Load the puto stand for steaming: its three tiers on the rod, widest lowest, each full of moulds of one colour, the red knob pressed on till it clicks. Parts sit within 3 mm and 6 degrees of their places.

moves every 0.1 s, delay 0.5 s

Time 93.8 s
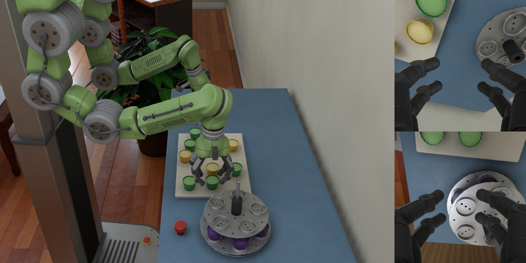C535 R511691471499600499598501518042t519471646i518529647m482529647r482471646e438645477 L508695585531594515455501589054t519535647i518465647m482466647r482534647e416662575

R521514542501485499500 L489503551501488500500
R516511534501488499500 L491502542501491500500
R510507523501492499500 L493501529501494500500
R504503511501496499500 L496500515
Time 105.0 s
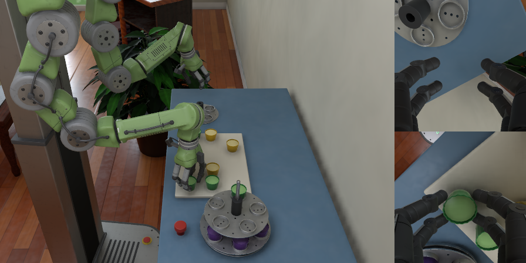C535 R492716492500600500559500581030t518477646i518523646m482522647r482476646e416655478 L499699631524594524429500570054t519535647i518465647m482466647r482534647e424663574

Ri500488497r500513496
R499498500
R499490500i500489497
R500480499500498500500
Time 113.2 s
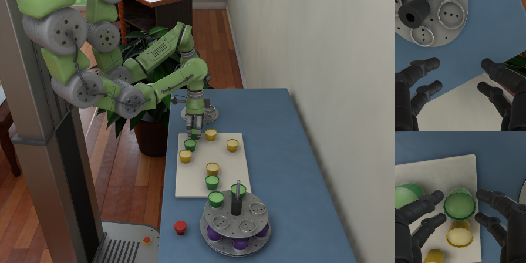C535 R497715562500600499510501599042t518471647i518529647m482529646r482471647e443648507 L499699631524594524429500570054t519535647i518465647m482466647r482534647e424664574

R499500499
Rt500505500i500495500r500505500
Rt500505500i500495500m500495500r500505500
Rt500505500i500495500m500495500r500505500
Rt500505500i500495500r500505500
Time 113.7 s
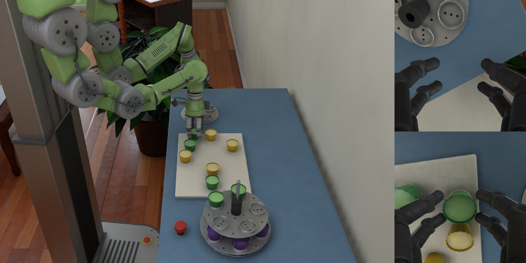C535 R497716562500600499510501599040t518472647i518528647m482528646r482472647e443648507 L499699631524594524429500570054t519535647i518465647m482466647r482534647e424664574

Rt500502499i500497499m500498499r500503499
Rt500505498i500492497m500493497r500508497
Rt500508496i500487495m500487495r500513495
Rt500509497i500486495m500486496r500513495
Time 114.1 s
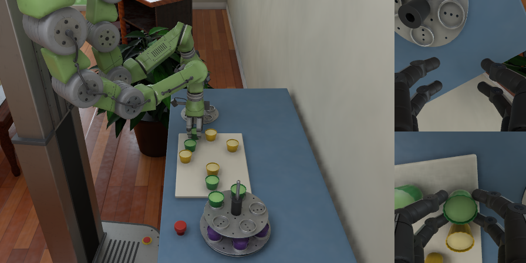C535 R497716562500600500510501599029t518478647i518523647m482523647r482477647e443648507 L499699631524594524429500570054t519535647i518465647m482466647r482534647e424664574

R499493500m500487496
R499483500
R500472494501499500500
R501465484500498500500
R503467471500497500500
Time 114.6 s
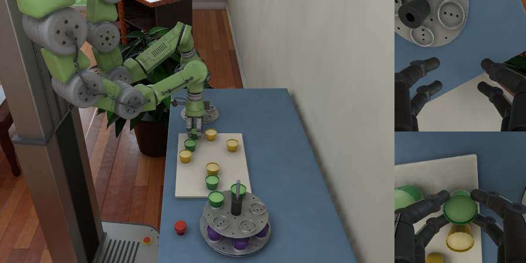C535 R497716562500600499510501599025t518480646i518521646m482521646r482479646e443648507 L499699631524594524429500570054t519535647i518465647m482466647r482534647e424664574

R505478457500496500500e492496478 Le500501500
R506488448499496500500
R507491445499497500500
R507491446499497500500
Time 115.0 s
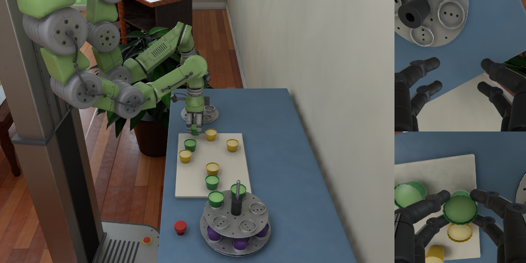C535 R497710561500600500510500600025t518480646i518521646m482521646r482479646e443647506 L499699631524594524429500570054t519535647i518465647m482466647r482534647e424664574

R506490446499496500500
R506490446499496501500
R507491445499497500500
R507491446499497500500
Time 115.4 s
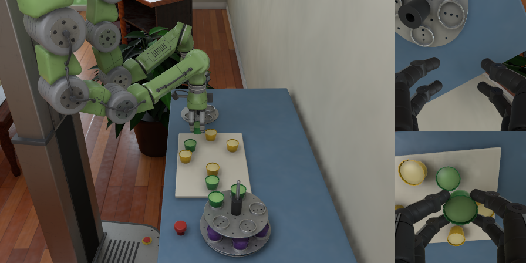C535 R499699545500600501505499600025t518480646i518521646m482521646r482479646e439646497 L499699631524594524429500570054t519535647i518465647m482466647r482534647e424664574

R507490446499496500500
R507491445499496500500
R506492445499496500500
R506493446499497500500e501490490 Le500501500
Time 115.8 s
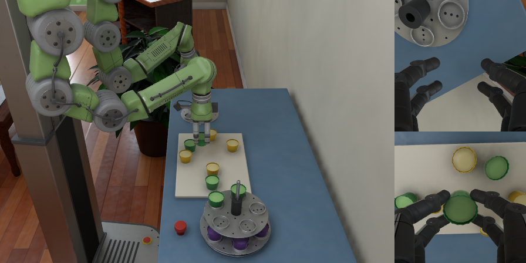C535 R503695519500600501499499600025t518480646i518521646m482521646r482479646e433646485 L499699631524594524429500570054t519535647i518465647m482466647r482534647e424664574

R507494446499497500500
R506496445499496500500
R507497445499496500500
R507498445499497500500
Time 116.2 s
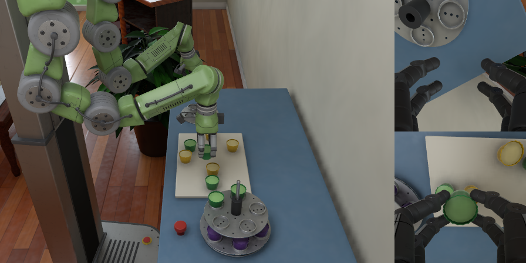C535 R506691495500600501493499600025t518480646i518521646m482521646r482479646e432643480 L499699631524594524429500570054t519535647i518465647m482466647r482534647e424664574

R507499445499497500500
R507500446499496500500
R506500447499496500500
R505504458
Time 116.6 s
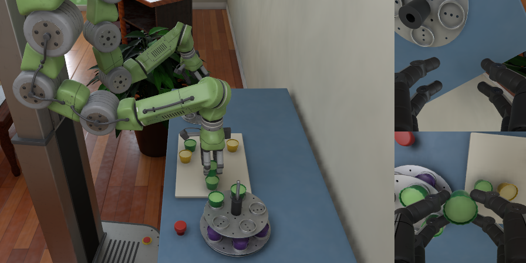C535 R510688472500600501488499599025t518480646i518521646m482521646r482479646e435640475 L499699631524594524429500570054t519535647i518465647m482466647r482534647e424664574

R502510475499499499500
R500511489
R499505497
hold
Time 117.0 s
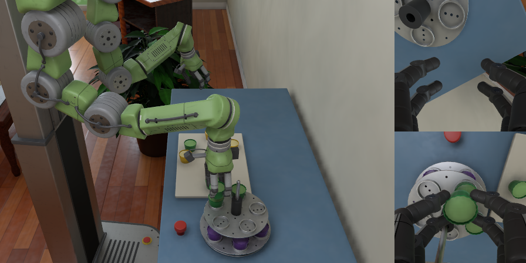C535 R513688449500600501482499598025t518480646i518521646m482521646r482479646e441638469 L499699631524594524429500570054t519535647i518465647m482466647r482534647e424664574

hold
R500500500
hold
hold
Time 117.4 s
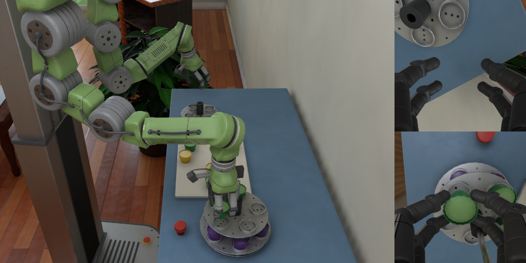C535 R514692438500600501481499598025t518480646i518521646m482521646r482479646e443639466 L499699631524594524429500570054t519535647i518465647m482466647r482534647e424664574

hold
R499506500
R499513500
R499515500
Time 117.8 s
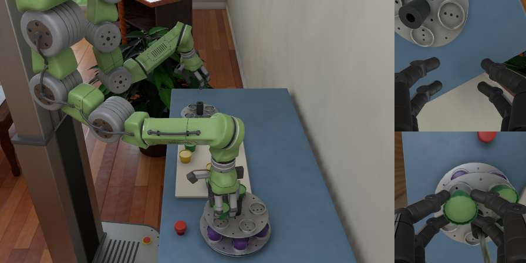C535 R515692439500600500481500598025t518480646i518521646m482521646r482479646e443639466 L499699631524594524429500570054t519535647i518465647m482466647r482534647e424664574

R499513500
R499510500
R498508500
R498504500
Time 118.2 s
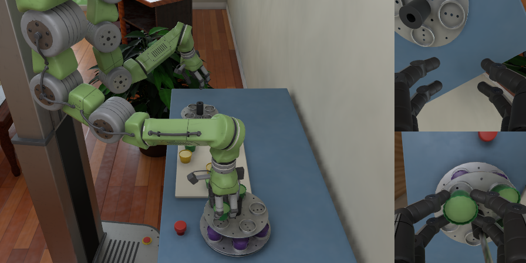C535 R515695439500600501481500598025t518480646i518521646m482521646r482479646e443640466 L499699631524594524429500570054t519535647i518465647m482466647r482534647e424664574

hold
hold
Rt500504499i500493498m500494498r500506498
Rt500501500i500499500m500499500r500501500
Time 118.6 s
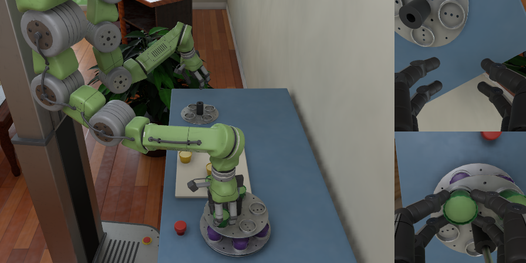C535 R515700438500600500481500598025t518480646i518521646m482521646r482479646e443642466 L499699631524594524429500570054t519535647i518465647m482466647r482534647e424664574

Rt500499500i500501500m500501500r500499500
Rt500498500i500502500m500502500r500499500
Rt500498500i500502500m500502500r500498500
Rt500497500i500503500m500503500r500497500
Rt500494500i500506500m500506500r500494500
Ri500505500m500505500
Rt500496500
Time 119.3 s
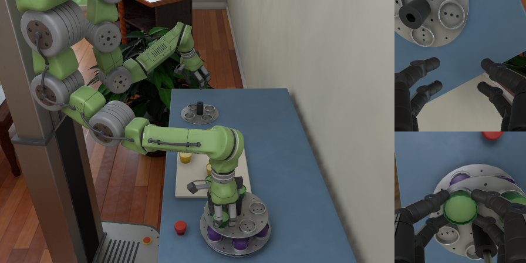C535 R514701438500600500481500598029t518478646i518523646m482523646r482478646e442642466 L499699631524594524429500570054t519535647i518465647m482466647r482534647e424664574

Rr500498500
R500494500500499500500
R500484500500498500500
R497475505500494500500
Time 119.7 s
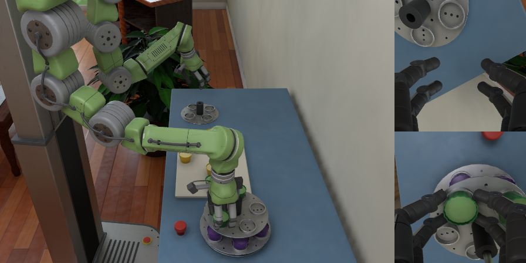C535 R514701438500600500481500598037t518474646i518527646m482527646r482474646e442642466 L499699631524594524429500570054t519535647i518465647m482466647r482534647e424664574

R494470514500488500500
R490475525500485500500
R486487537500483500500e483493514 Le500501500
R483497545500483501500
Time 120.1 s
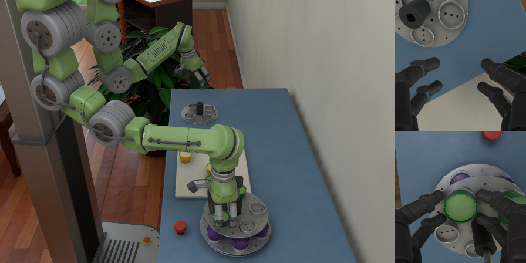C535 R515698438500600500479500598042t518471646i518529646m482529646r482471646e443641466 L499699631524594524429500570054t519535647i518465647m482466647r482534647e424664574

R483500546500483501500
R486502545500483500500
R489506545501483500500
R497514543501483501500
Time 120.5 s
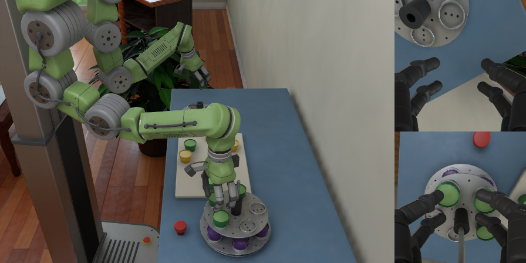C535 R511688449501600500459500591042t518471646i518529646m482529646r482471646e437638471 L499699631524594524429500570054t519535647i518465647m482466647r482534647e424664574

R507524538500483500500
R513528534501483500500
R514528534501483500500
R510523531501486499500
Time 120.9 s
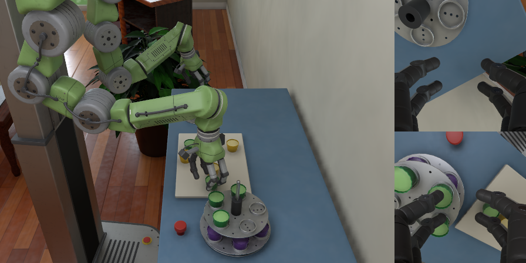C535 R505689467501600499440501580042t518471646i518529646m482529646r482471646e430638475 L499699631524594524429500570054t519535647i518465647m482466647r482534647e424664574

R504514525501490499500
R500506516501494499500
R499501506
R499500500500499500500
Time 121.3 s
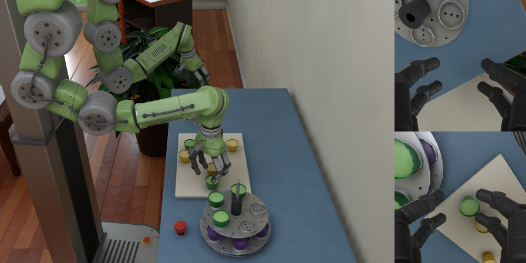C535 R509699483499600500421500562042t518471646i518529646m482529646r482471646e431641478 L499699631524594524429500570054t519535647i518465647m482466647r482534647e424664574

R499500499
hold
hold
R499506500
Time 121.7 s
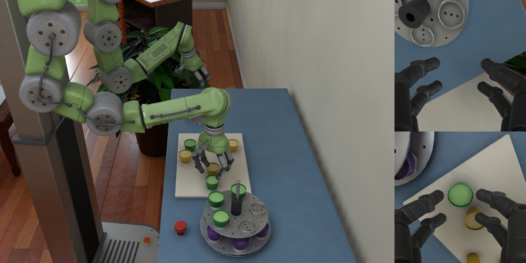C535 R511705493500600500414500550042t518471646i518529646m482529646r482471646e434644481 L499699631524594524429500570054t519535647i518465647m482466647r482534647e424664574

R499514500
R499518499
R499519499
R499518500
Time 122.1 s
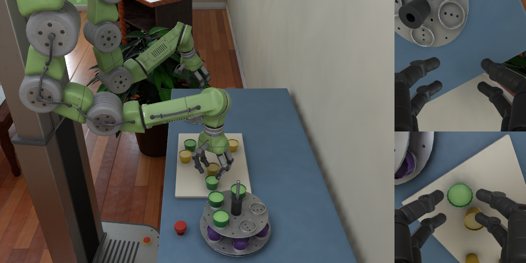C535 R511705493500600500413500550042t518471646i518529646m482529646r482471646e435644481 L499699631524594524429500570054t519535647i518465647m482466647r482534647e424664574

R499514500
R499507500
hold
hold
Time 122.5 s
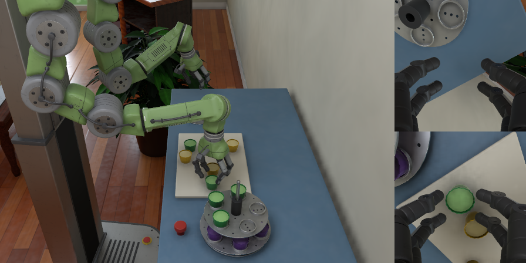C535 R511712493499600500413500550042t518471646i518529646m482529646r482471646e435646481 L499699631524594524429500570054t519535647i518465647m482466647r482534647e424664574

R499500499t500502500i500497500m500498500r500502500
Rt500504500i500495500m500496500r500504500
Rt500504500
Rt500504500i500495500m500496500r500504500
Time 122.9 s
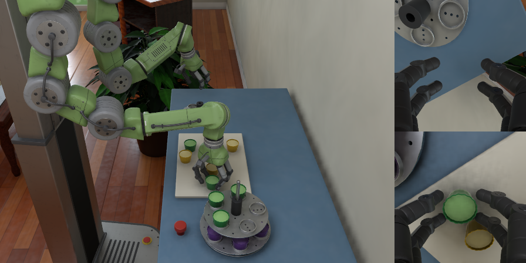C535 R511716493500600500413500550042t518471646i518529646m482529646r482471646e435647481 L499699631524594524429500570054t519535647i518465647m482466647r482534647e424664574

Rt500504500i500495500m500496500r500504500
Rt500504500i500495500m500496500r500504500
Rt500504500i500495500m500496500r500504500
Rt500499500i500501500m500496500r500499500
Rt500503499i500495498m500496499r500504499
Rt500506498i500490497m500492498r500510497
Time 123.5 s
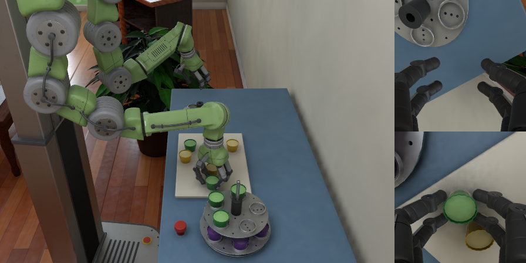C535 R511716493500600500413500550032t518476646i518524646m482525646r482475646e435647481 L499699631524594524429500570054t519535647i518465647m482466647r482534647e424664574

R499497500t500509497i500488496m500490497r500513496
R499488500t500506498i500492497m500493497r500510497
R500478499501499499500i500492498m500493498r500508498
R507467495501497500500
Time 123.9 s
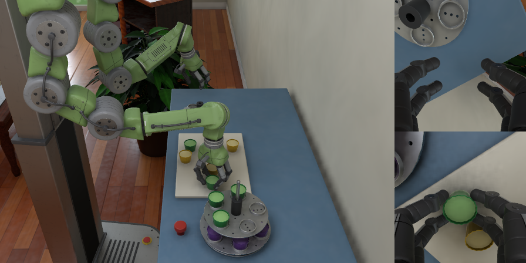C535 R511716493500600500413500550028t518477647i518522647m482522647r482476647e435647481 L499699631524594524429500570054t519535647i518465647m482466647r482534647e424664574

R515462491500495500500
R528468484500495500500t500506498i500490497m500491497r500510497
R540478478500494500500m500490497
R545482476499494500500
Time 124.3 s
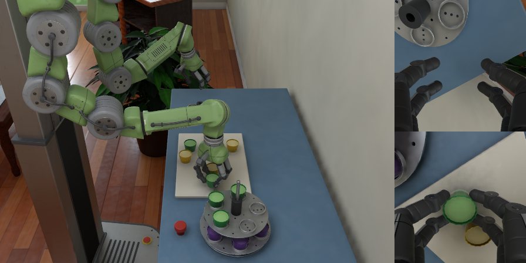C535 R511713493500600500413500550024t519479646i518520646m482521646r482478646e435647481 L499699631524594524429500570054t519535647i518465647m482466647r482534647e424664574

R544484476499494500500t500507498i500488496m500489496r500512496
R544483474500494500500
R541483472500494499500
R537485466500494499500
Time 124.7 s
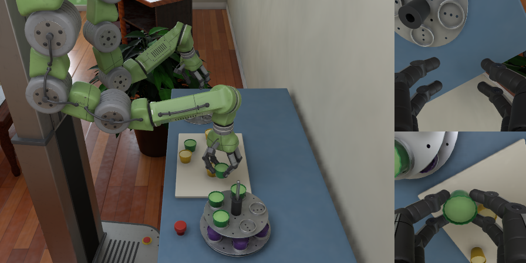C535 R520699488500600501410500544024t519480646i518520646m482521646r482478646e441641480 L499699631524594524429500570054t519535647i518465647m482466647r482534647e424664574

R532489460500495499500
R525492455500495498500
R517495450499494499500
R509498448499494499500
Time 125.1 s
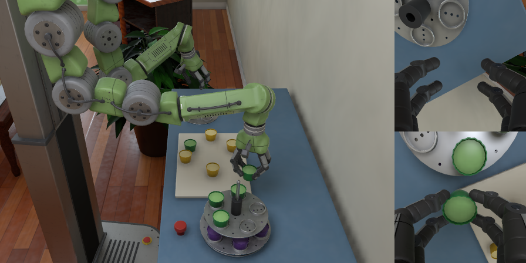C535 R542692475499600500406499534024t519480646i518520646m482520645r482479646e465630476 L499699631524594524429500570054t519535647i518465647m482466647r482534647e424664574

R500499448500494499500
R481500458500494499500e488500481 Le501501501
R464499469499494499500t499506498i500490497m500492498r500510497
R453500482499495500500t499507498i500489497m500490498r500512497
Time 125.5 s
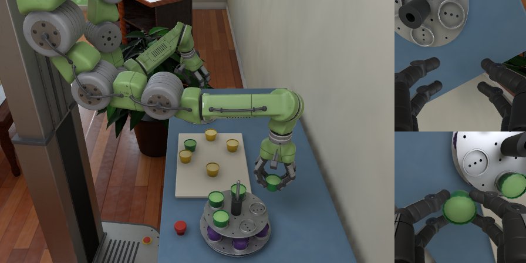C535 R554688456499600500403499526024t519480646i518520646m482520645r482479646e478621468 L499699631524594524429500570054t519535647i518465647m482466647r482534647e424664574

R452500493500495500500i500488496m500490497r500512496
R466507499500496500500
R482513500m500489496
R494510500
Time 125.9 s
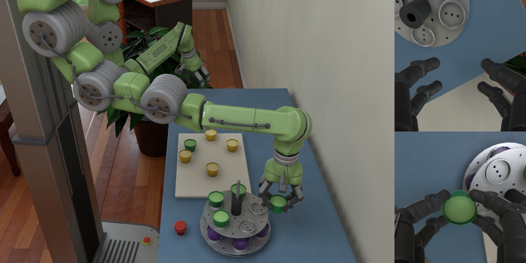C535 R550688439500600501402500518024t519480646i518520646m482520645r482479646e477619460 L499699631524594524429500570054t519535647i518465647m482466647r482534647e424664574

hold
R499500500t500505499i500492498m500493498r500508498
hold
R498500501
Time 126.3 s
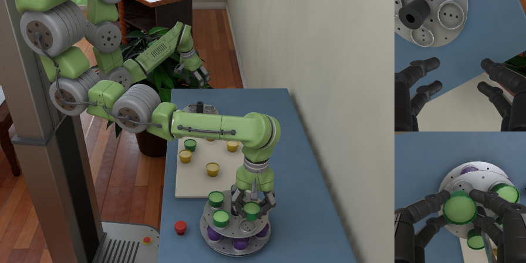C535 R533690435501600500401501511024t519480646i518520646m482521646r482479646e461627461 L498698631524594524429500570054t519535647i518465647m482466647r482534647e424664574

R498506501
R498513501
R499514500
R499513500
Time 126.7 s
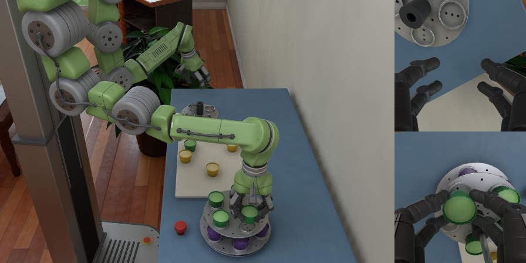C535 R533692435500600500401500511024t519479646i518520646m482521646r482479646e460628461 L499699631524594524429500570054t519535647i518465647m482466647r482534647e424664574

R499510500
R499508500
R499503500
hold
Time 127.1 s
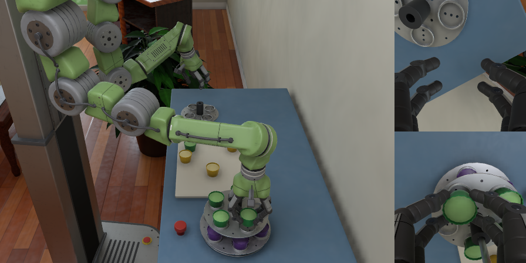C535 R532697435500600500401500511024t519479646i518520646m482521646r482478646e460630461 L499699631524594524429500570054t519535647i518465647m482466647r482534647e424664574

hold
R499500500
hold
hold
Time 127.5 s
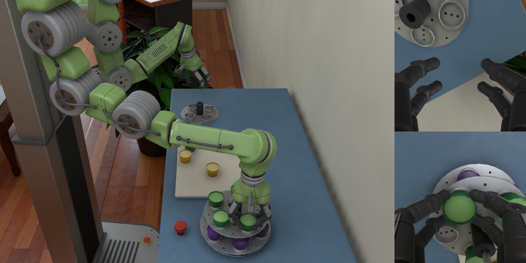C535 R533701435500600500401500511024t519479646i518520646m482521646r482478646e460632461 L499699631524594524429500570054t519535647i518465647m482466647r482534647e424664574

Rt500502499i500496499m500497499r500504499
Rt500501500i500499500m500499500r500501500
Rt500499500i500501500m500501500r500499500
Rt500498500i500502500m500502500r500498500
Rt500498500i500502500m500502500r500498500
Rt500497500i500503500m500503500r500497500
Rt500493500i500507500m500507500r500494500
Rt500494500m500505500
Rr500497500
hold
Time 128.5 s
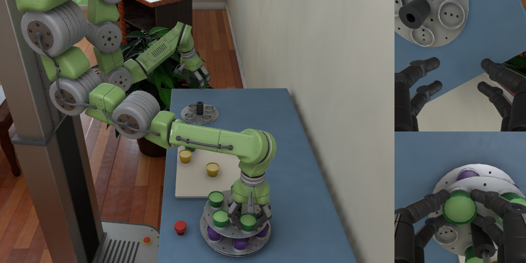C535 R532701435500600500401500511027t519478647i518521647m482522646r482477646e460632461 L499699631524594524429500570054t519535647i518465647m482466647r482534647e424664574

R499493500m500501500
R499481500
R506472503
R520470508
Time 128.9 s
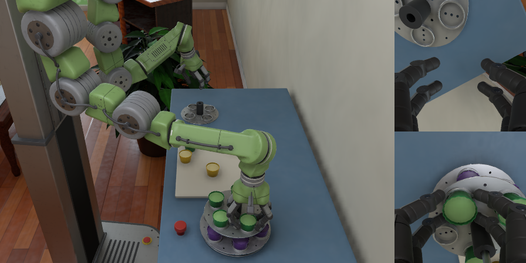C535 R532701435500600500401500511041t519471647i518528647m482528646r482471647e460632461 L499699631524594524429500570054t519535647i518465647m482466647r482534647e424664574

R535477512
R546490516500499500500
R547498523
R541501532
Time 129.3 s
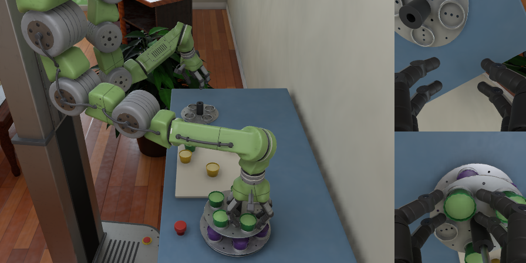C535 R533696435501600500401500511042t519471647i518529647m482529646r482471647e460629461 L499699631524594524429500570054t519535647i518465647m482466647r482534647e424664574

R522503541
R496504547
R476506548500499499500
R467506546
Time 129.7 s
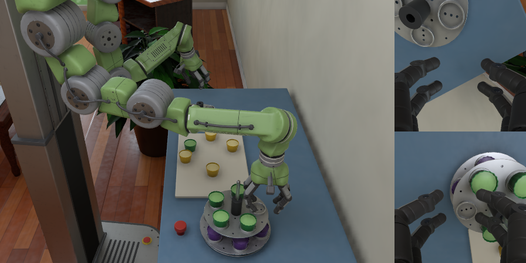C535 R549688441500600500401500510042t519471647i518529647m482529646r482471647e477620462 L499699631524594524429500570054t519535647i518465647m482466647r482534647e424664574

R465507544
R465508543
R465508543e468513516 Le501500502
R465508543
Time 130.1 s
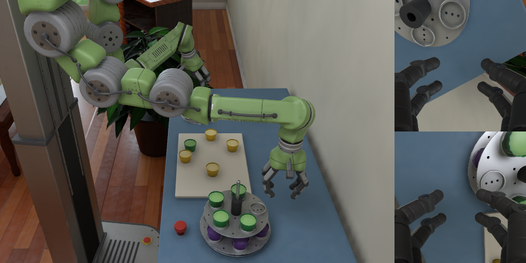C535 R555690459500600500401500510042t519471647i518529647m482529646r482471647e476623471 L499699631524594524429500570054t519535647i518465647m482466647r482534647e424664574

R464508542501499501500
R463507543
R464507543
R465507543
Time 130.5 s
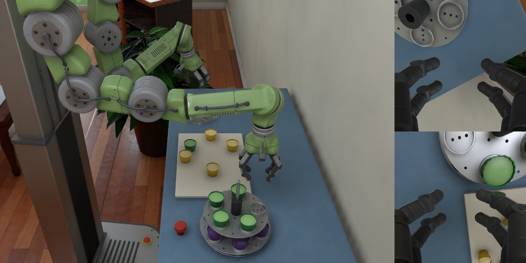C535 R540693479501600500400501510042t519471647i518529647m482529646r482471647e461631479 L499699631524594524429500570054t519535647i518465647m482466647r482534647e424664574

R465507543
R465507543500499501500
R465507542
R465507542
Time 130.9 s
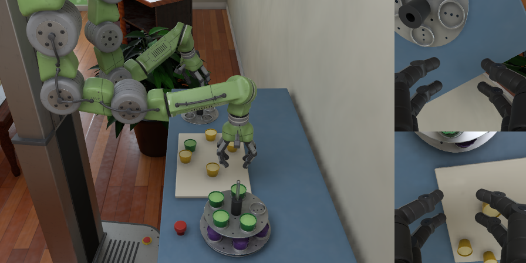C535 R527696496501600500400501509042t519471647i518529647m482529646r482471647e450636483 L499699631524594524429500570054t519535647i518465647m482466647r482534647e424664574

R465507543
R467508544501499500500
R473508539
R482507530
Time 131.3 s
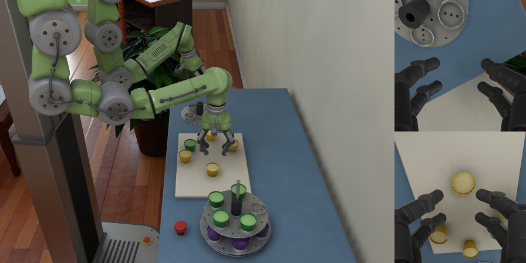C535 R510699517500600499400500508042t519471647i518529647m482529646r482471647e438640488 L499699631524594524429500570054t519535647i518465647m482466647r482534647e424664574

R491504519
R496502507
hold
hold
